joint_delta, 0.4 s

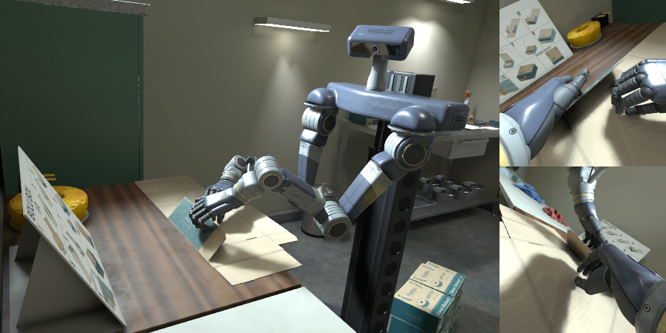R joints -11 15 15 97 53 -65 -55, 539 -52 842, 39 43 -82, 55 60 58, 9, tips 16 36 124, 21 60 125, 4 60 125, -12 60 121, -28 63 109. L joints -26 41 22 84 8 -84 -5, 588 19 865, -1 -32 -95, -96 27 -8, 0, tips 65 -96 80, 23 -80 105, 5 -85 111, -13 -79 106, -31 -69 91. Torso joints 492. Base. Camera 993 968 1358, -45 -84 -29, -89 45 8

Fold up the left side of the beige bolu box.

R501498501494499502494518t494482502i500500500m500501500r500500500l500500500 L560579511458514460476500t500499500i500500500m500500500r500500500l500500500
